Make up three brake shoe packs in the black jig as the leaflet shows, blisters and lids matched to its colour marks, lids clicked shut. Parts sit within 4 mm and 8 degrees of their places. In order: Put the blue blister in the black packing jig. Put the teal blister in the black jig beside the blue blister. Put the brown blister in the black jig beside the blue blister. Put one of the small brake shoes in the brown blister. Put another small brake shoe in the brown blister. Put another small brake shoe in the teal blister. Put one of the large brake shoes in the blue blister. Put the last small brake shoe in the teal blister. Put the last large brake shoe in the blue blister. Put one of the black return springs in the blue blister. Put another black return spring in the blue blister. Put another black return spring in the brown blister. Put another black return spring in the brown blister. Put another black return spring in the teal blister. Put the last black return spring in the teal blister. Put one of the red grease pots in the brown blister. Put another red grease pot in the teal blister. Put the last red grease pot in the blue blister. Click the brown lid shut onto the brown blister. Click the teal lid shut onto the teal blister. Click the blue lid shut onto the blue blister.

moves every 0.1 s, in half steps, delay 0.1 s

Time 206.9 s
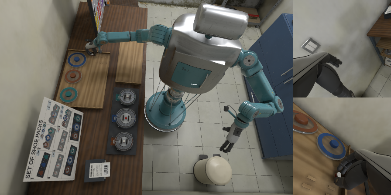C565 R421787473498600500403498523019t515530624i524564625m506564625e517733476 L626726295500600500529500596096t515512623i521394624m504394625e696709339

hold
Rt500502500i500498500m500498500
Rt500504500i500495500m500495500
Rt500504500
Rt500504500i500495500m500495500
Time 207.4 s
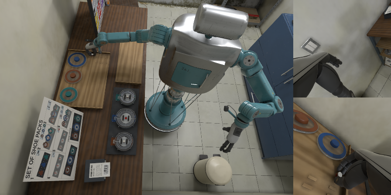C565 R421787473498600500403498523014t515532624i524561625m506561625e517733476 L626726295500600500529500596096t515512623i521394624m504394625e696709339

Rt500504500i500495500m500495500
Rt500499500i500495500m500500499
Ri500495500m500501500
Rt500505499i499499500m500497499
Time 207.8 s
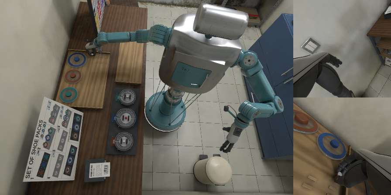C565 R421787473498600500403498523010t515532625i524557626m506559625e517733476 L626726295500600500529500596096t515512623i521394624m504394625e696709339

Rt501511498i499499499m500495499
Rt501509498
Rt501508497i499497498
hold
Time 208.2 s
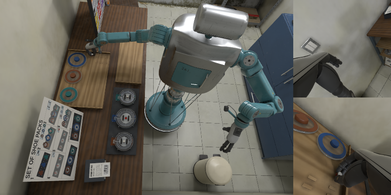C565 R421787473498600500403498523009t516534625i524557626m507559626e517733476 L626726295500600500529500596096t515512623i521394624m504394625e696709339

Rt500508498m500495498
hold
hold
R500484500
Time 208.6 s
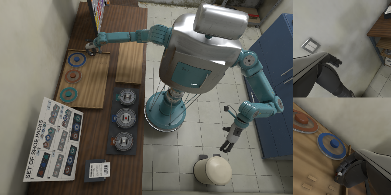C565 R421787473498600500403498523008t516534625i524557625m507558626e517733476 L626726295500600500529500596096t515512623i521394624m504394625e696709339

R503466498
R512446480500494500500
R522436457500484500500
R538452429500472500500m499495498
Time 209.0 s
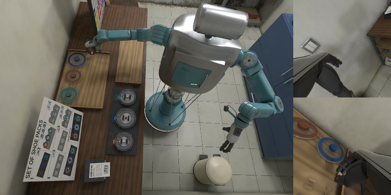C565 R422779470498600500402498520008t516534625i524557625m507558626e518732478 L626726295500600500529500596096t515512623i521394624m504394625e696709339

R551476406500464500500t500509497
R555488395499460498500t500511497i500496499m499494497
R555492393499458498500t500511496
R555494393499458498500
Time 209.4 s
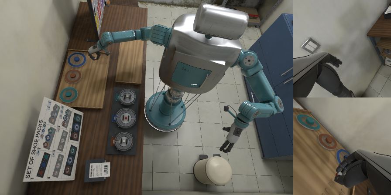C565 R434773448498600500401498490008t516535624i524557625m506558625e526731480 L626726295500600500529500596096t515512623i521394624m504394625e696709339

R555494393499458498500
R555494393499458498500
R555496393499460498500
R555496393499460498500
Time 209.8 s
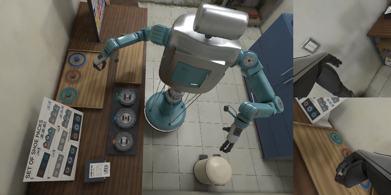C565 R447771425498600500408498460007t516536624i524556625m506559626e526732480 L626726295500600500529500596096t515512623i521394624m504394625e696709339

R555498393500458500500
R555500395500458500500
R555500395499460498500t499509498m500492497
R555500393499460498500
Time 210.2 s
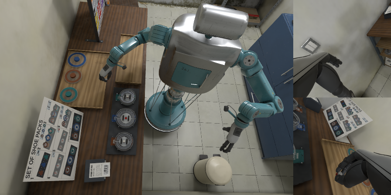C565 R457771405498600500422498437006t516536624i524556625m506559626e522733478 L626726295500600500529500596096t515512623i521394624m504394625e696709339

R555502393499460498500
R555506395499460498500
R555508395499460498500
R555510395499460498500
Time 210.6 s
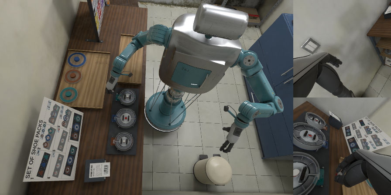C565 R470772382499600499444499417007t516535625i524556625m506558626e513736470 L626726295500600500529500596096t515512623i521394624m504394625e696709339

R555512395499458498500
R555514395499458498500
R552514395497460500500
R550516399497462500500
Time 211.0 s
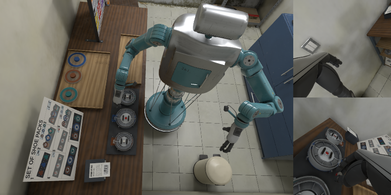C565 R483775357499600499475499403007t516535625i524556625m506558626e500740451 L626726295500600500529500596096t515512623i521394624m504394625e696709339

R548514409499464498500
R537510430499474498500
R524506456499484498500
R511504479499492498500
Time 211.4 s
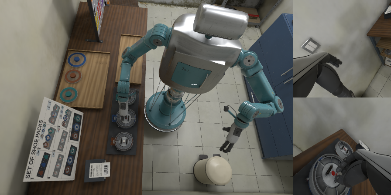C565 R491778342500600499495499400007t516535625i524556625m506558626e496742437 L626726295500600500529500596096t515512623i521394624m504394625e696709339

hold
R500500500
hold
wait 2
R503510500
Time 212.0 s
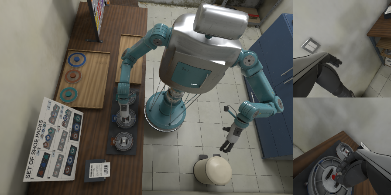C565 R492778341500600498496498400007t516535625i524556625m506558626e496742437 L626726295500600500529500596096t515512623i521394624m504394625e696709339

R506520501
R504522499
R500518500
R500510500
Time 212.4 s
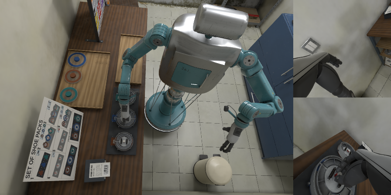C565 R493781341500600498496498400007t516535625i524556625m506558626e497743437 L626726295500600500529500596096t515512623i521394624m504394625e696709339

hold
hold
hold
hold
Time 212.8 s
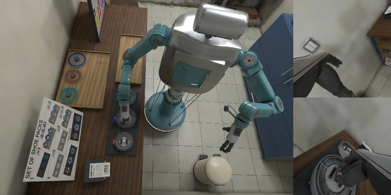C565 R492782341500600498496498400007t516535625i524555625m506558626e498743437 L626726295500600500529500596096t515512623i521394624m504394625e696709339

hold
hold
Rt499505498i499499499m500497498
Rt500501500i500500501m500499500
Rt500499500i500501500m500501500
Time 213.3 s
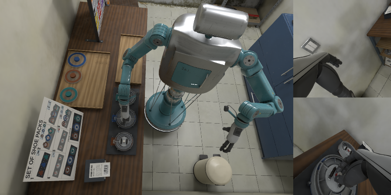C565 R492782341500600498496498400007t516534625i524556625m506558625e498743437 L626726295500600500529500596096t515512623i521394624m504394625e696709339

Rt500499500i500502500m500502500
Rt500499499i500503499m500503500
Rt500498500i500503500m500504501
Rt500496499i500507500m500507500
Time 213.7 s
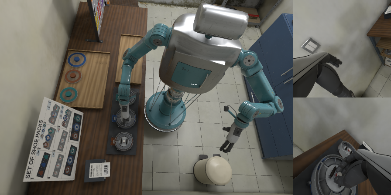C565 R493782341500600498496498400012t515532625i524558625m506559625e498743437 L626726295500600500529500596096t515512623i521394624m504394625e696709339

Rt500497500i500508501m500507501
Rt500499500i500507501
Rm500501500
R500490500i500499500
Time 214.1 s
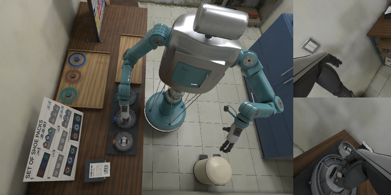C565 R493782341500600498496498400021t515529625i524565625m506565625e498743437 L626726295500600500529500596096t515512623i521394624m504394625e696709339

R500474500
R491452507500504500500t500495500i500504500m500505501
R472430522501512502500t500489500i500510500m500511501
R447434542501524502500t500486500i500514500m500514500
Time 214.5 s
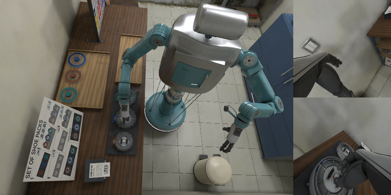C565 R492777342500600498495498400022t515529625i524565626m506566625e496742437 L626726295500600500529500596096t515512623i521394624m504394625e696709339

R424460562500534500500e497486548
R409482575500540500500e510490558
R402490580500544500500e513492556
R402492580500546500500
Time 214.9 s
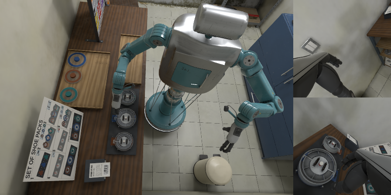C565 R474766356499600498469498405049t515515625i524579626m506579625e495738449 L626726295500600500529500596096t515512623i521394624m504394625e696709339

R402492580502544499500
R402494580503542500500
R402498580501542502500
R402500580501544502500
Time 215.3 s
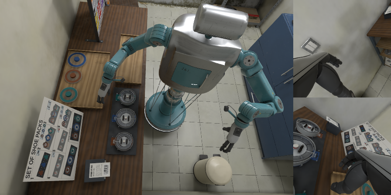C565 R456765370500600498443499418050t515515625i524579626m506580625e497736455 L626726295500600500529500596096t515512623i521394624m504394625e696709339

R402500580501544502500
R404502581501544502500
R402504580501544502500
R402510580501542502500
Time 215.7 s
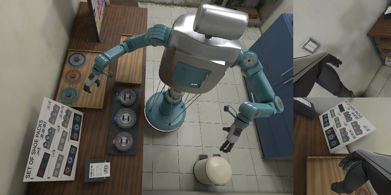C565 R435765388499600499420499440050t515515625i524579626m506580625e497736458 L626726295500600500529500596096t515512623i521394624m504394625e696709339

R402516580501542502500
R404522579501544502500
R404526576501544502500
R407532573501542502500
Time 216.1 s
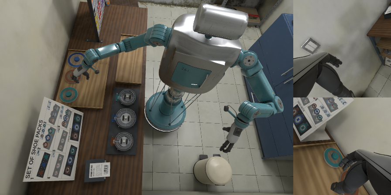C565 R411768407499600499404499472050t515515625i524579626m506580625e492734454 L626726295500600500529500596096t515512623i521394624m504394625e696709339

R409532572501540502500
R426526561501534502500
R450518543501522502500
R470512524502512503500
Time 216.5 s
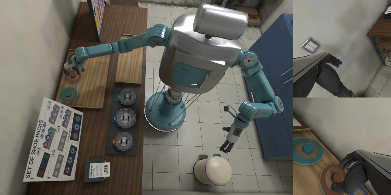C565 R395774420500600499400500497050t515515625i524579626m506580625e486731449 L626726295500600500529500596096t515512623i521394624m504394625e696709339

R486506508502506503500
hold
hold
hold
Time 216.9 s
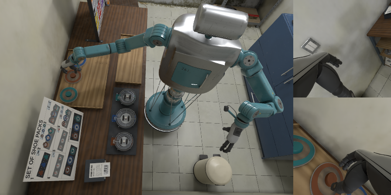C565 R391775423498600500400498503050t515515625i524579626m506580625e484729448 L626726295500600500529500596096t515512623i521394624m504394625e696709339

R500510500
R500522500
R500536500
R502542499
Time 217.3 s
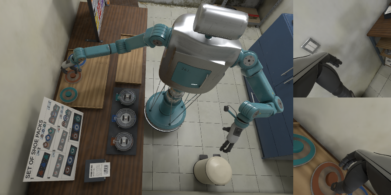C565 R391778423498600500400498503050t515515625i524579626m506580625e485730447 L626726295500600500529500596096t515512623i521394624m504394625e696709339

R502538499
R500526500
R500514500
hold
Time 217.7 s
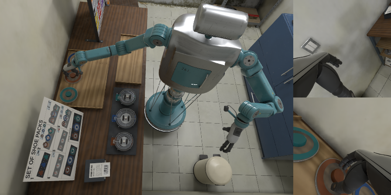C565 R391785423498600500400498503050t515515625i524579626m506580625e485731445 L626726295500600500529500596096t515512623i521394624m504394625e696709339

hold
Rt500505500i500497500m500497500
Rt500507500i500495500m500495500
Ri500495500
Rt500506500i500494500m500495500
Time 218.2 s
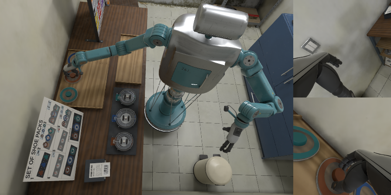C565 R391786422498600500400498503041t515520625i524575626m506576625e485731445 L626726295500600500529500596096t515512623i521394624m504394625e696709339

Rt500505500i500494500m500495500
Rt500505500i500494500m500495500
Rt500502500i500498500m500499500
Rt500509498i499496499m500497499
Rt501517496i499493498m500494498
Rt502521494i499490497m500491497
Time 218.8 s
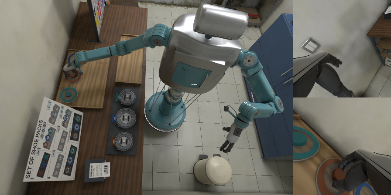C565 R391786422498600500400498503034t515523625i524571626m506572625e485731445 L626726295500600500529500596096t515512623i521394624m504394625e696709339

hold
Rt502521495i498489498m500490497
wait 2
R498482501
R500460500
R507428492
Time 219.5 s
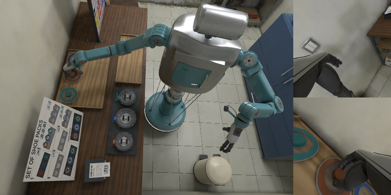C565 R391783423498600500400498503033t515524625i524571626m506572625e485731445 L626726295500600500529500596096t515512623i521394624m504394625e696709339

R518412478500498500500
R542432446500494500500
R567464417499488498500e520518502
R578484402499486498500
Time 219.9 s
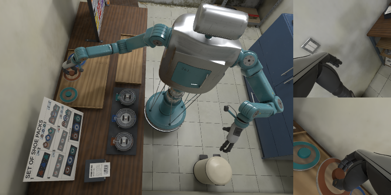C565 R400768412498600500400498498033t515524625i524571626m506572625e488732448 L626726295500600500529500596096t515512623i521394624m504394625e696709339

R580490401500488497500
R581492400500488497500
R580492398500486500500
R580494398500486500500
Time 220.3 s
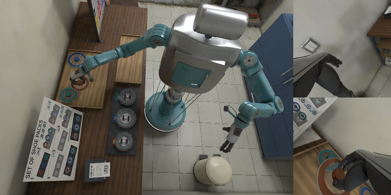C565 R415766394498600500400498490033t515524625i524571626m506572625e491736446 L626726295500600500529500596096t515512623i521394624m504394625e696709339

R580494401499488498500
R580496401499488498500
R580498401499488498500e506512452
R579498399499488498500
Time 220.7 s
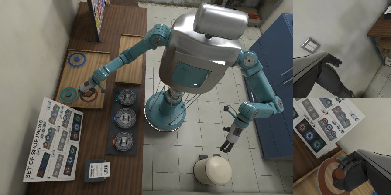C565 R435765370498600500402498480033t515524625i524571626m506572625e494741435 L626726295500600500529500596096t515512623i521394624m504394625e696709339

R580500401499488498500
R580502401500488500500
R580502401500488500500
R578504402499488498500
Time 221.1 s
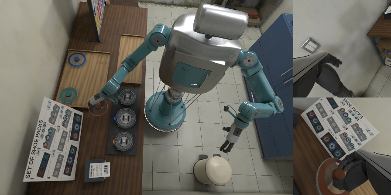C565 R450765351498600500404498473033t515524625i524571626m506572625e497743425 L626726295500600500529500596096t515512623i521394624m504394625e696709339

R578506402499488498500
R578506402499488498500
R580508401500486500500
R580510401500486500500
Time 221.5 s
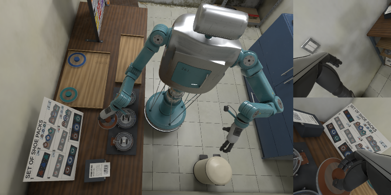C565 R467766330499600499407498464033t515524625i524571626m506572625e503744409 L626726295500600500529500596096t515512623i521394624m504394625e696709339

R578510402500488500500e533486428
R576510406499488498500e531482432
R571510413497488500500t501520494i499489497e518474439
R553508435497492500500e508476455
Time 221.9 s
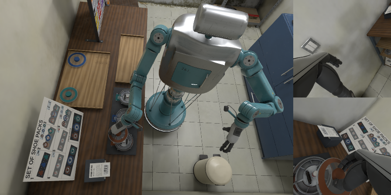C565 R484768310499600500410499456033t515524625i524571626m506572625e510741393 L626726295500600500529500596096t515512623i521394624m504394625e696709339

R533504458e502482470
R515504480500498500500e499490486
R503500495500498500500
R500500500
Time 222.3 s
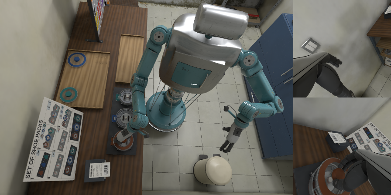C565 R491769302498600500412498453033t515524624i524571625m506572625e512737386 L626726295500600500529500596096t515512623i521394624m504394625e696709339

hold
R500502500
R500514500
R503526500e494502505
R503534500501500502500e487498506
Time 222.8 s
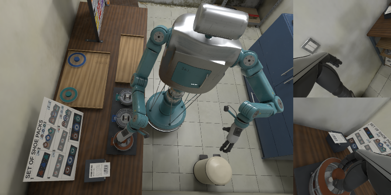C565 R491770302499600499412498453033t515524624i524571625m506572625e512737386 L626726295500600500529500596096t515512623i521394624m504394625e696709339

R503534500e492500503
R502530499
R500524500500498500500
R500518500
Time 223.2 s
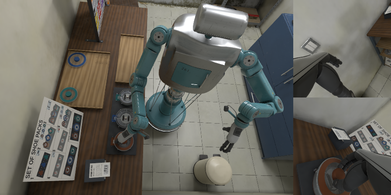C565 R491777302498600500412498453033t515524624i524571625m506572625e510737387 L626726295500600500529500596096t515512623i521394624m504394625e696709339

R501516502
R501522502
R500524503
R500524503
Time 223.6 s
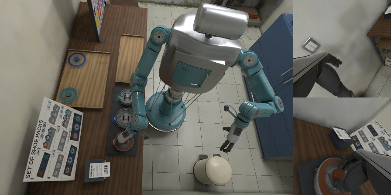C565 R491779301498600499412497452033t515523624i524570625m506572625e511738387 L626726295500600500529500596096t515512623i521394624m504394625e696709339

hold
hold
R501512502
R501504502t502516496i499492498m500493498
R501502502t500505499i500497499m500497499
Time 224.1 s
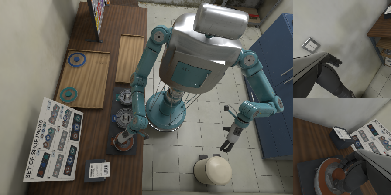C565 R491779301498600499412498452033t515523624i524570625m506572625e510738387 L626726295500600500529500596096t515512623i521394624m504394625e696709339

R501502502501500502500t500499500i500501500m500501500
Rt500499500i500501500m500501500
Rt500498500i500502500m500502500
Rt500497500i500502500m500502500
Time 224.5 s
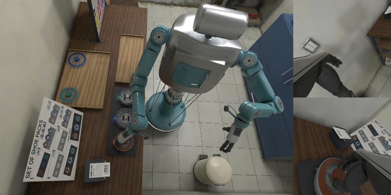C565 R491779302498600500412498452037t515522624i525573625m506574625e511738387 L626726295500600500529500596096t515512623i521394624m504394625e696709339

Rt500493500i499506500m500506500
Rt500492500m500505500
Rt500492500m500502500
Rt500493500
R500498500
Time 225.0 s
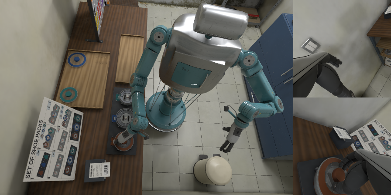C565 R491779302498600500412498452047t515516624i524578625m506579625e511738387 L626726295500600500529500596096t515512623i521394624m504394625e696709339

R500484500t500496501
R495466504i500501500m500501500
R473450521498504501500t500501500
R447446542500508500500t500503500
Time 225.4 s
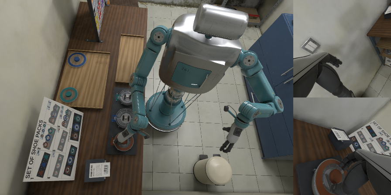C565 R491774302498600500412498453052t515511625i524579625m506578625e510737387 L626726295500600500529500596096t515512623i521394624m504394625e696709339

R423460561500512500500
R410478574500514500500
R406488577502514499500t500501500e448498559
R404490579502514499500e449492561
